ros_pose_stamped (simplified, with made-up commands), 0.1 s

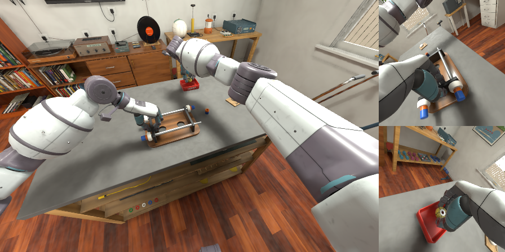R 1029 -192 63, -4 -4 -100, 65 -76 0, 32, tips 21 33 153, 33 85 154, 9 85 155. L 628 71 61, 0 0 -100, -14 99 0, 7, tips 22 -43 153, 30 -70 155, 6 -72 154. Camera 220 -17 519, 63 -14 -76, -22 -98 0
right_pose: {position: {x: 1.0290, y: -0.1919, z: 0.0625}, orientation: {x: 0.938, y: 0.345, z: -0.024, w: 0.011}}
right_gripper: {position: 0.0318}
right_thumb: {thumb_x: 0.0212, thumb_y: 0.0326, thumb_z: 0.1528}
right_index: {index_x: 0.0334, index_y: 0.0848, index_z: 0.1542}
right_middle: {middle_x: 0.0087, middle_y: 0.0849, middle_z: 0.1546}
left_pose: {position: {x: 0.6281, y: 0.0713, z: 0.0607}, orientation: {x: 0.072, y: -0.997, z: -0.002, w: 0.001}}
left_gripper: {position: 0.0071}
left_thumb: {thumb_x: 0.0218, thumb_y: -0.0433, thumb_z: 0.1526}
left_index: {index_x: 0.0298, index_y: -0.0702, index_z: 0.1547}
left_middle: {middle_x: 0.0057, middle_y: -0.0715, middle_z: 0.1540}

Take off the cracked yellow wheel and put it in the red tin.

right_pose: {position: {x: 1.0237, y: -0.1928, z: 0.0485}, orientation: {x: 0.938, y: 0.345, z: -0.024, w: 0.010}}
right_gripper: {position: 0.0172}
right_thumb: {thumb_x: 0.0214, thumb_y: 0.0435, thumb_z: 0.1502}
right_index: {index_x: 0.0327, index_y: 0.0800, index_z: 0.1532}
right_middle: {middle_x: 0.0086, middle_y: 0.0789, middle_z: 0.1535}
left_pose: {position: {x: 0.6283, y: 0.0715, z: 0.0607}, orientation: {x: 0.072, y: -0.997, z: -0.002, w: 0.000}}
left_gripper: {position: 0.0000}
left_thumb: {thumb_x: 0.0236, thumb_y: -0.0579, thumb_z: 0.1478}
left_index: {index_x: 0.0292, index_y: -0.0585, index_z: 0.1505}
left_middle: {middle_x: 0.0062, middle_y: -0.0676, middle_z: 0.1521}
